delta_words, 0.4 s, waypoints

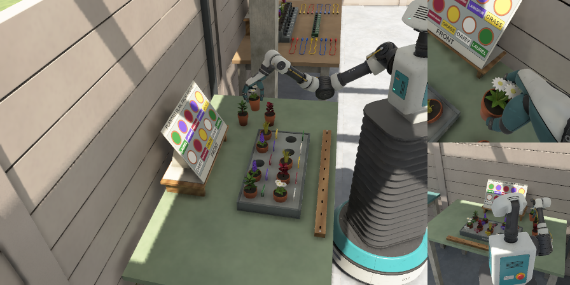R 109 1022 1662, -1 96 -28, -100 -1 2, 52, tips 14 11 124, 24 78 125, 6 77 125, -10 43 56, -22 42 51. Base. Camera 1161, -6 61 79, 100 9 0

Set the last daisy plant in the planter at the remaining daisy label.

R right 9 up 23 near 16 tipaway 0 close 15t501511499i500494499m500496499r501499500l500500500 B500500500
